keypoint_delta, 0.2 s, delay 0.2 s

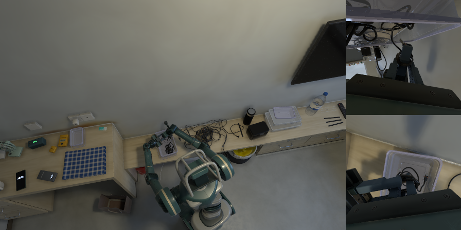R -209 1899 888, -44 89 12, 71 26 66, 14. L -201 1864 877, 71 27 65, -55 -36 75, 28. Base. Camera 1998, -6 86 50, 100 7 0

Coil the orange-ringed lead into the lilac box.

R504482496507501504486494486 L493515500496506501492504508 B500500500
